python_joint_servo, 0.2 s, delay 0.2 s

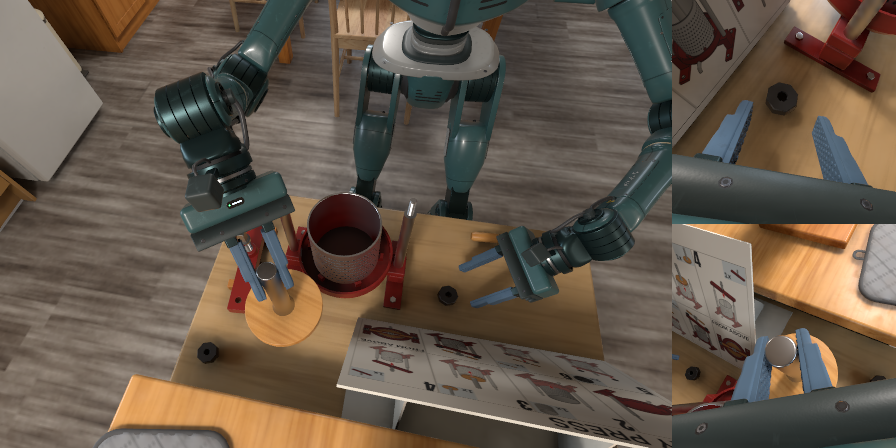R joints 59 24 -23 80 -127 84 -12, 660 -183 1052, 58 43 -70, 59 -80 0, 24. L joints 42 40 -53 88 -93 53 -46, 524 105 829, 23 -70 -67, -95 -32 1, 57. Torso joints 382. Base. Camera 806 -60 1472, -49 -13 -86, -19 98 -4
right.servo_j([1.029, 0.410, -0.396, 1.394, -2.221, 1.458, -0.217])
right.gripper.move(0.024)
left.servo_j([0.728, 0.695, -0.921, 1.539, -1.615, 0.929, -0.802])
left.gripper.move(0.057)
torso.move(0.382)
base.move(0.000, 0.000, 0.000)

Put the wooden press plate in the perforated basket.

right.servo_j([1.014, 0.416, -0.433, 1.785, -2.365, 1.673, 0.222])
right.gripper.move(0.000)
left.servo_j([0.727, 0.695, -0.921, 1.538, -1.616, 0.928, -0.803])
torso.move(0.383)
